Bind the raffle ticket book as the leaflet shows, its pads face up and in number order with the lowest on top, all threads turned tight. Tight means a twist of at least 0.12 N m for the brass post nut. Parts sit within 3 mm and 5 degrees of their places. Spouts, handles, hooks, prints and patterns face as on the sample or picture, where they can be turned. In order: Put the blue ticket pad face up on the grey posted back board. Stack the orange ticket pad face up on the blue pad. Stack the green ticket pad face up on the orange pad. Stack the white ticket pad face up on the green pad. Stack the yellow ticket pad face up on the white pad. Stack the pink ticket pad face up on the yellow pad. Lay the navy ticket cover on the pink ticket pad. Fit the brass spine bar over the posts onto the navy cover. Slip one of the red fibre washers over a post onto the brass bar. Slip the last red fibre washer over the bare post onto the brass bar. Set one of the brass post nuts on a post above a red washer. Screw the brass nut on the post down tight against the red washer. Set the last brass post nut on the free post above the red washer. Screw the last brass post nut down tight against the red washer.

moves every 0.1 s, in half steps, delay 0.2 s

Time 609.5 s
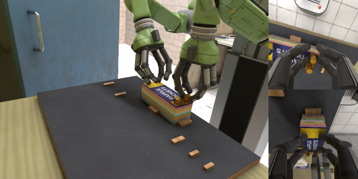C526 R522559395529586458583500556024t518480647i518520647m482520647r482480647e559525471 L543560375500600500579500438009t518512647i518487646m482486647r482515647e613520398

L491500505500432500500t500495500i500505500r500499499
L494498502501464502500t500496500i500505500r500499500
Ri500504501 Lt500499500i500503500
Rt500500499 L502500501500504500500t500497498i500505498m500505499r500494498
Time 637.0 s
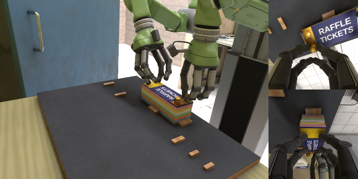C526 R521558395529586457583500556024t519480647i518520647m482520647r482480647e559524471 L545560372500600500485500599010t519513646i518487647m482494646r482506645e616507399

Rt500501500 Lt500505500i500495500m500493500r500507500
Lt499508500i500492500m500489501r500511501
Li500494500m500489501r500511501
Lt499502500i500498500
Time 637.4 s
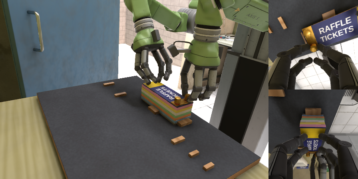C526 R521559395529586457583500556024t519480647i518520647m482520647r482480647e559524471 L545560372500600500484500599017t519517646i518484646m482490645r482510645e616507399

Lt500498500m500496500
hold
hold
Rt499501499
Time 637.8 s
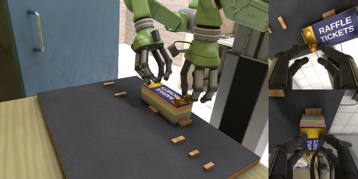C526 R521559395529586458583500556024t519480647i518520647m482520647r482480647e559524471 L545560372500600500484500599025t518521646i518480646m482481646r482519646e616507399

Ri500501500 Lr500501500
R502510501 L501498502
R502500501t500499500 L500490500
R499486504 L500480500
R494466514 L500464500e496498499
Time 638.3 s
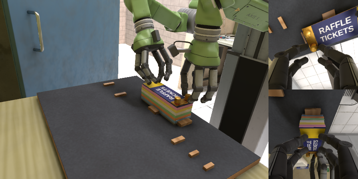C526 R522559395529586458583499556022t518481646i518520646m482520647r482480647e559524471 L545560372500600500484500599023t519520646i518480646m482480646r482520646e616507399

R486454529i500500501 L498450501e491498496
R474466547i500499500e491494511 L491446496e479490492
R467486558 L483452490e471486487
R472500548 L483466490500500500500
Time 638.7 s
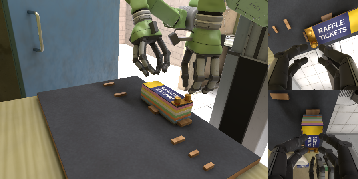C526 R519552399529586457583500556025t518480646i518521647m482520647r482480647e558522472 L544551371500600500484500599023t519520646i518480646m482480646r482520646e615506398

R482500530 L485478492
hold
R501498504
L504498501
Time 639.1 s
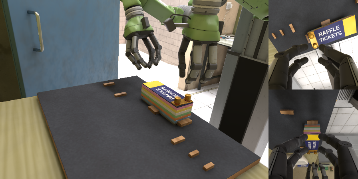C526 R514551408529586457583500556024t518480646i518520647m482520647r482480647e557521474 L540545370500600500484500599023t519520646i518480646m482480646r482520646e610503396

hold
hold
hold
hold
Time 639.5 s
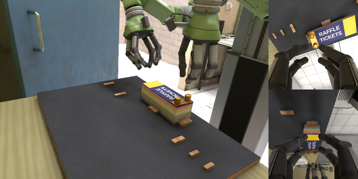C526 R514551408529586458583500556024t518480646i518520647m482520647r482480647e557521475 L541545369500600500484500599023t519520646i518480646m482480646r482520646e610502396

hold
hold
hold
hold
hold
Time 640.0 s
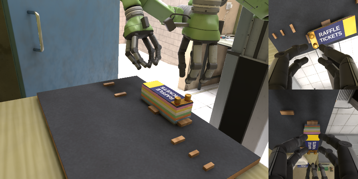C526 R514551408529586458583500556024t518480646i518520647m482520647r482480647e557521475 L540545369500600500484500599023t519520646i518480646m482480646r482520646e610502396

hold
hold
hold
hold
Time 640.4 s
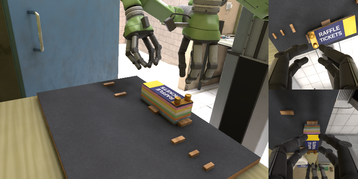C526 R514551408529586458583500556024t518480646i518520647m482520647r482480647e557521475 L541545369500600500484500599023t519520646i518480646m482480646r482520646e610502396

hold
hold
hold
hold
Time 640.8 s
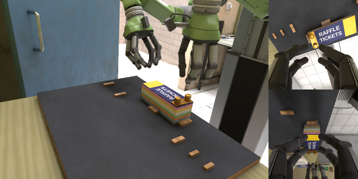C526 R514551408529586458583500556024t518480646i518520647m482520647r482480647e557521475 L541545369500600500484500599023t519520646i518480646m482480646r482520646e610502396

done
